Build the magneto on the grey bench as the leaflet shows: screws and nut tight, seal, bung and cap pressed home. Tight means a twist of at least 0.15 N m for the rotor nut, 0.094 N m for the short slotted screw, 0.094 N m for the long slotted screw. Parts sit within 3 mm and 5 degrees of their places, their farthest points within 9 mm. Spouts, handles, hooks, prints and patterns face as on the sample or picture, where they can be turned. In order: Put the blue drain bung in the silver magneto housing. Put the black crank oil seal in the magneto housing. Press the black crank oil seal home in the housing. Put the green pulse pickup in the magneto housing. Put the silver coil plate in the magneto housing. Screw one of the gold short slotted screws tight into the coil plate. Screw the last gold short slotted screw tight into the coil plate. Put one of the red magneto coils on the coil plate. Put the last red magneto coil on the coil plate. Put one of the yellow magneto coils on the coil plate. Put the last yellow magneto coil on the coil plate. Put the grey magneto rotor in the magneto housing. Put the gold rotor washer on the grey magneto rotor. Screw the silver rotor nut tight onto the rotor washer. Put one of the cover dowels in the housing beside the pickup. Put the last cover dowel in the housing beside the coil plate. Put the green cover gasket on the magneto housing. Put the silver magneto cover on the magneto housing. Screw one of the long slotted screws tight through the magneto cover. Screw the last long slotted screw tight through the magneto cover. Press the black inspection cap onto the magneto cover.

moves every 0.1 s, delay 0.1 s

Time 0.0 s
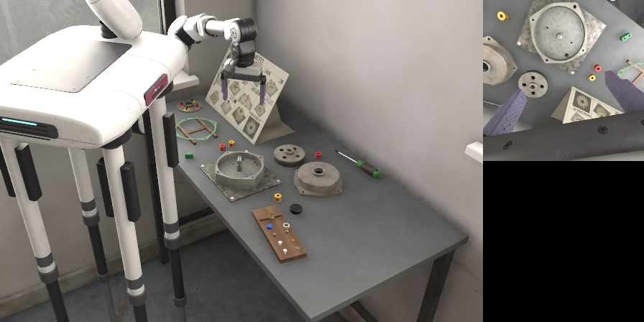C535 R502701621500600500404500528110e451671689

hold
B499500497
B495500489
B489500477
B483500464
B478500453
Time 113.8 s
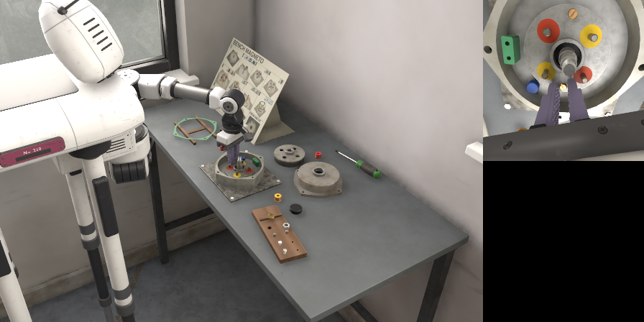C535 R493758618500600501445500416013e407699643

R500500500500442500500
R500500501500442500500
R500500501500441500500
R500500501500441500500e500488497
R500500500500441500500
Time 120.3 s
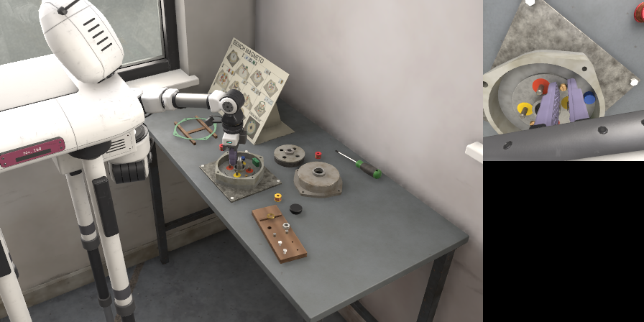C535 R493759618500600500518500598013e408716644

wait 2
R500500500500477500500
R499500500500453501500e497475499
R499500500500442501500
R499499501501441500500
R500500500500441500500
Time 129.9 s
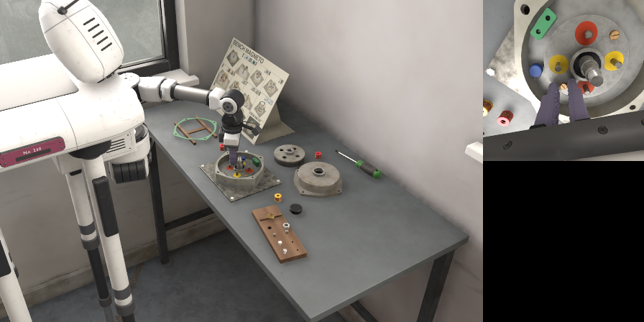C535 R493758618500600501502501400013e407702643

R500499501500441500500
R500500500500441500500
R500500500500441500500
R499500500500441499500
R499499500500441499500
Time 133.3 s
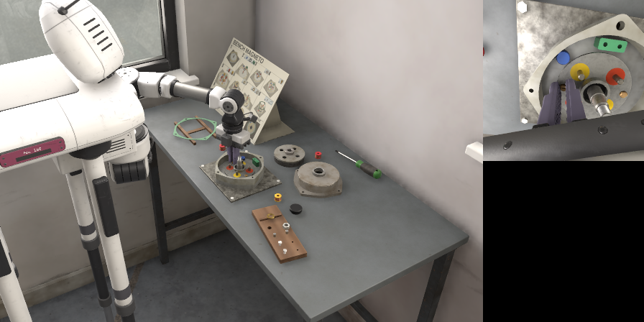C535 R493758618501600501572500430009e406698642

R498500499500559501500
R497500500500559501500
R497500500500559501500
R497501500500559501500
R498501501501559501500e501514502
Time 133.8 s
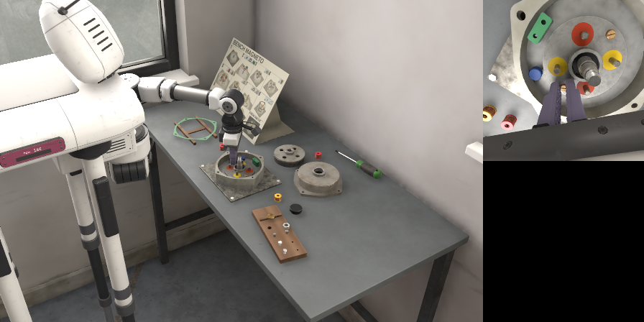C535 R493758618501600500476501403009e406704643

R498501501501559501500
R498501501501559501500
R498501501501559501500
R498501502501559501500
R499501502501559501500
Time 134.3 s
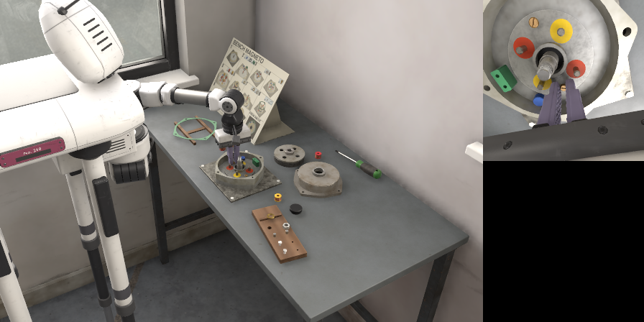C535 R493758618501600500404501472009e407709644

R499501502501559501500
R499501502501559500500
R500501502501559500500
R500501502501559500500
R500501501501559500500e502510501
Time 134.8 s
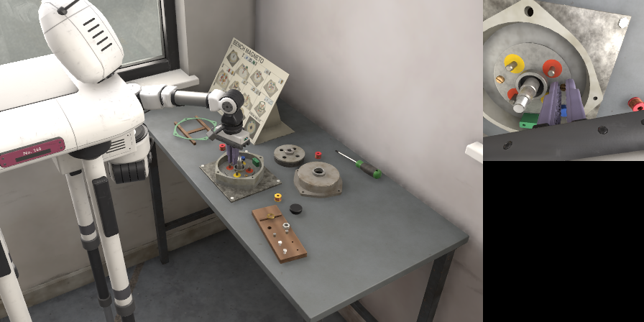C535 R493758618500600500428500569009e408713644

R500501501501559500500
R501501501500556500500
R501501501500538500500
R501501500500517500510
R501501500500505500505
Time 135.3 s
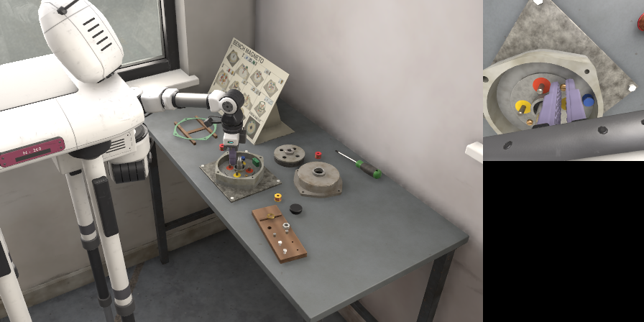C535 R492758618500600500513500599009e408716644

hold
hold
R500500500
hold
hold
hold
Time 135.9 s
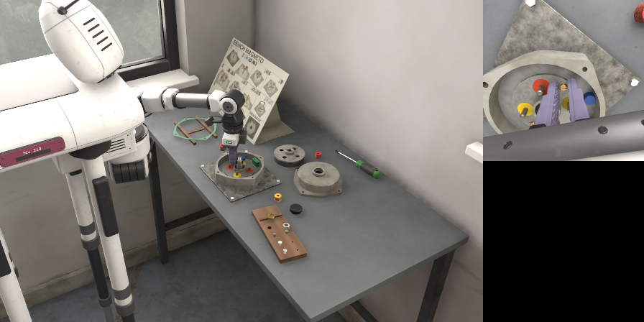C535 R493759618500600500518500598014e409716644

hold
R500500500501476500500
R500500500501453500500
R500500500500442499500
R500500500500442499500
R500500500500441500500e500496500
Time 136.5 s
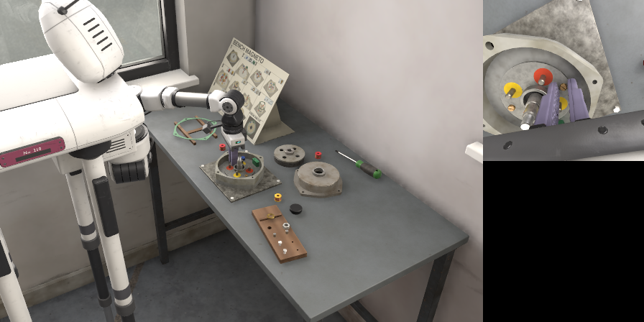C535 R493759618500600501457499590014e408714644

R500500500499441500500
R500500500499441500500
R500500500500441500500
R500500500500441500500
R500500500500445500500
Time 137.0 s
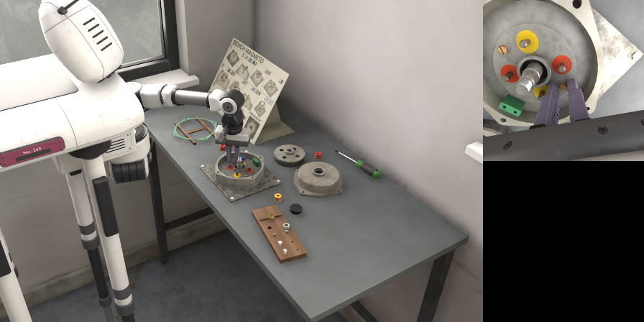C535 R493759618500600501400500508014e408711644

R499500500500462500500
R500500500500482500500
hold
hold
hold
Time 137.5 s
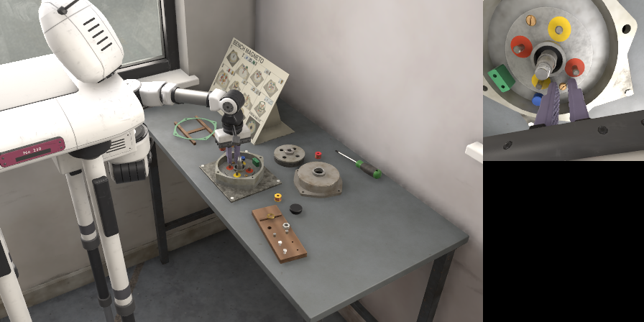C535 R493759618500600501407500464014e407708644

R500500500500500500486
hold
hold
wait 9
R499500500500523500500
R499500500500546500500
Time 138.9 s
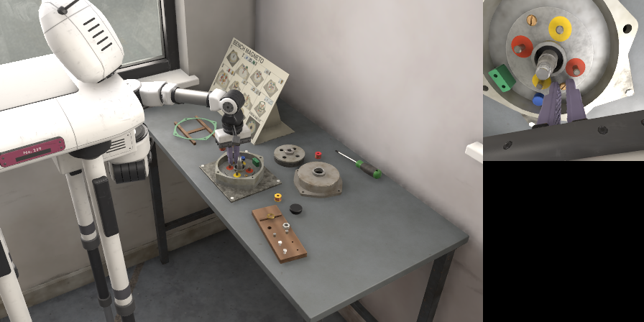C535 R493759618500600501407500463009e407708644

R499499499500558500500e500512501
R499499499500559500500
R499500499500559501500
R499500500501555501500
R499500501501538500500
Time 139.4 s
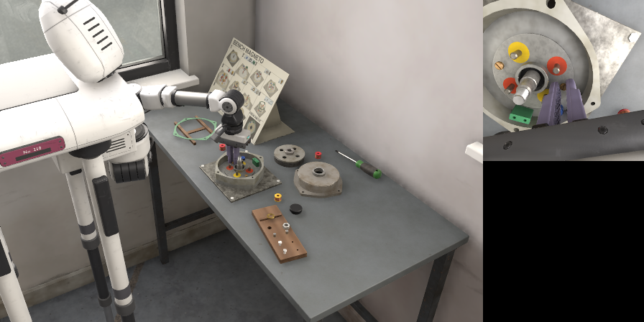C535 R493759618500600500414500552009e408713644

R500500501500518500500
hold
hold
hold
R499497500
R499494500
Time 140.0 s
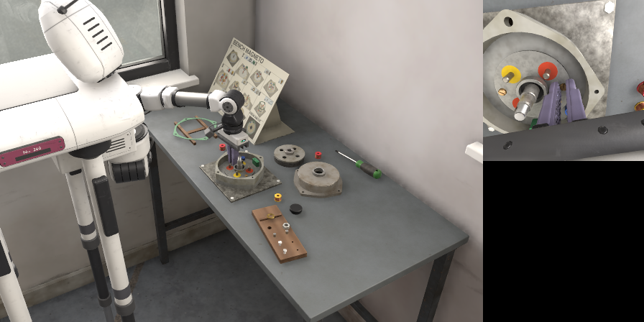C535 R493759618500600500437500578009e408714644

hold
hold
R500493500500500500510
R500493500500500500504
hold
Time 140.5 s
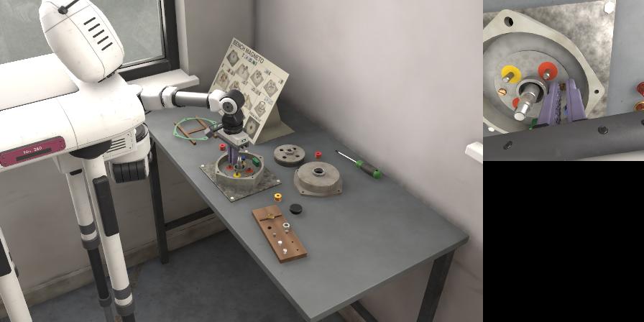C535 R493759618500600500437500578009e408713644

R499496500
hold
hold
hold
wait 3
R500501499
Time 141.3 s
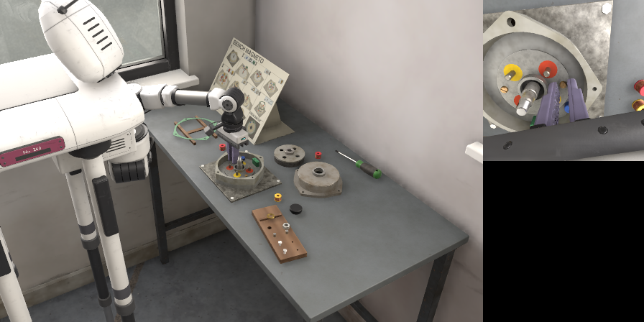C535 R493757618500600500437500578013e408713644

hold
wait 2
R500499500
R500499501
R500499501
R500499500500500500487
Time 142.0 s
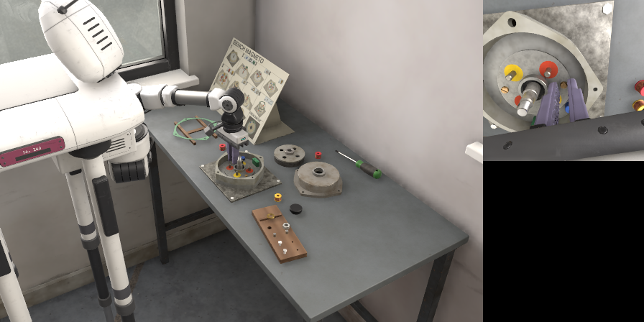C535 R493757618500600500437500578013e408713644

hold
R500500500
hold
hold
hold
R500502500
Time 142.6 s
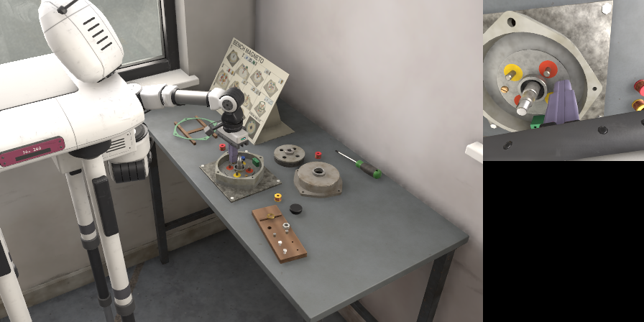C535 R493757618500600500437500578000e408712644

R500505500
R500509500
R500511500
R500513500500504500500
R500514500500523501500
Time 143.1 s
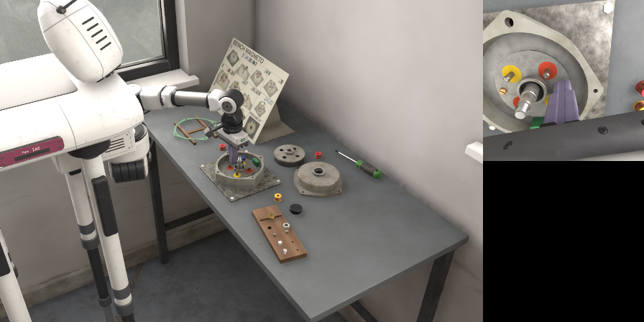C535 R493758618501600501437500578000e408713644

R500515500500545501500
R500515500500557502500e501512501
R499514500500556501500
R499509501500537501500
R499503501500516501500
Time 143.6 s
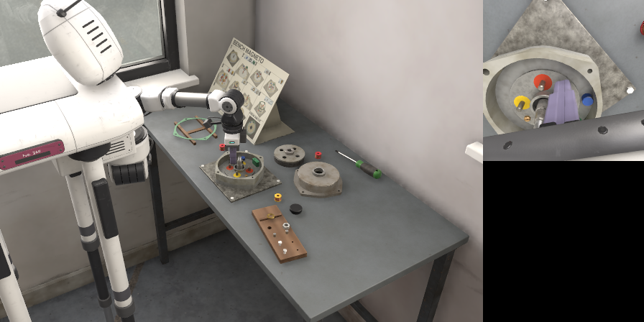C535 R493758618501600501510499600000e408715644

R499497502
R499492502500501500513
R500491501500500500500
R500494500
hold
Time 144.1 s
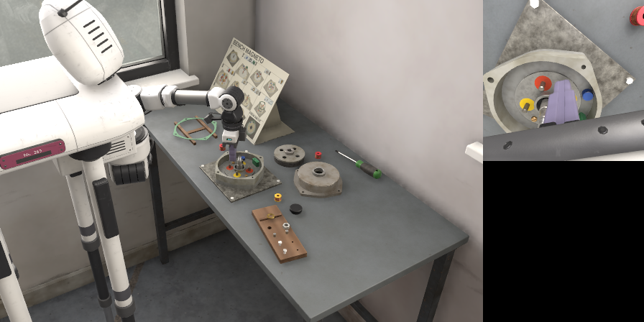C535 R492756618500600501516500599005e408714644

R500499500
hold
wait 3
R500495500
R500489501
R499477504500498500500e497483499
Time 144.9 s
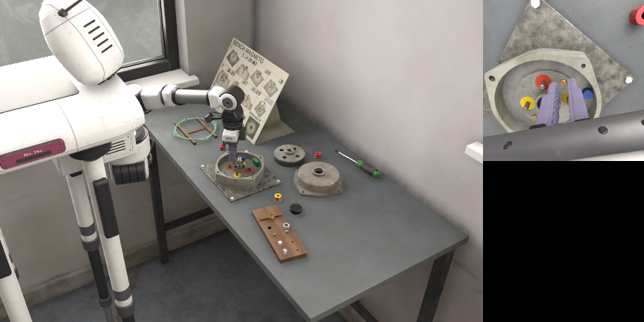C535 R492754618500600501516499599013e409713644

R496468511500494500519e492465495
R491469526500487500500e483466493
R486477541500480500500
R484490550500476500500
R483500551500476500500
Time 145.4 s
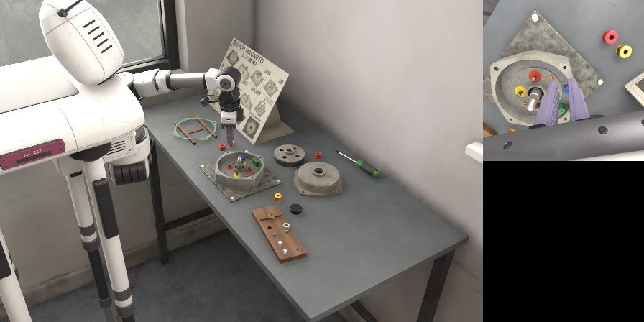C535 R489741628500600501499499600021e403701642

R485511543501479500500
R489519533501484500500
R493526521501490500500
R496530513500494500500
R498527506
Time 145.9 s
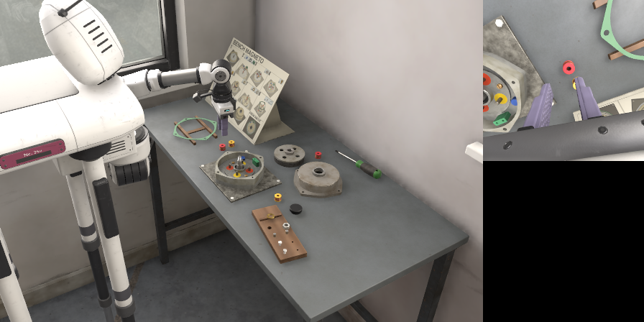C535 R483747647500600501467499594032e395704641

R500520502
R500511499
hold
hold
hold
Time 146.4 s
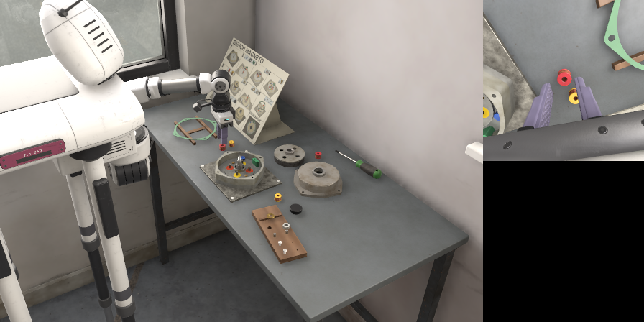C535 R482756649500600501465499594032e394709641

R500505501
R499509501
R499513501
R499513500
R500512500
R500509500
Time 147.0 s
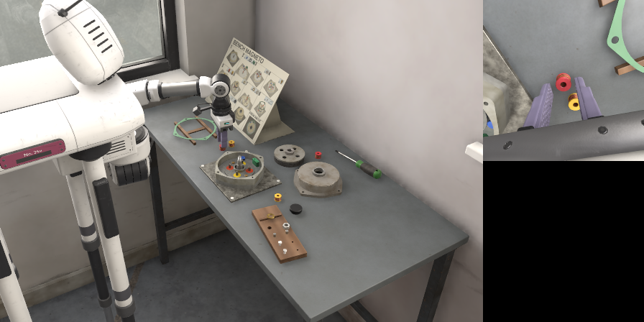C535 R482761649500600500465499594032e393711641

R500505500
R500502500
hold
R500500500500499500468
hold
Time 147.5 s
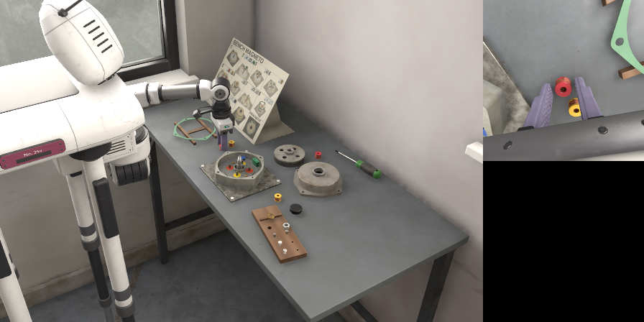C535 R482763649500600501465499594032e393712641

hold
hold
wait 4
R500494500
R500487500
R500474500
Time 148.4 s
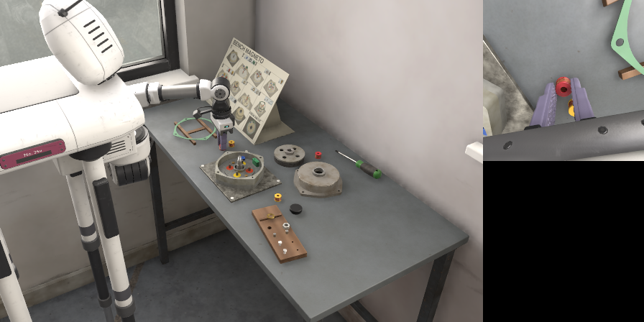C535 R482762649500600501464499593021e393712641

R501464499500501500500
R503456495500502500500
R506454489500503500500
R513462477500507500500
R520474466500511500500
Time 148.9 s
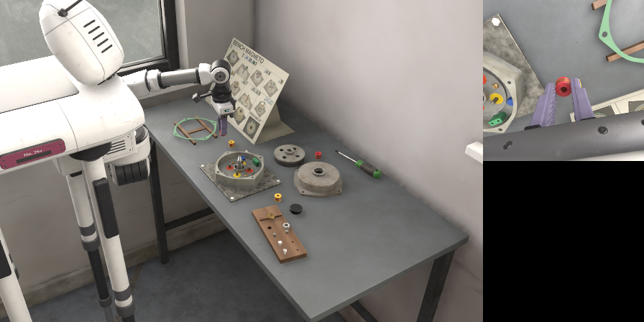C535 R483744647500600501466499594021e395702641

R525488458500514500500e526486505
R526496455500515500500e529491506
R526500454499515500500
R527502455499514500500
R526502457500514500500
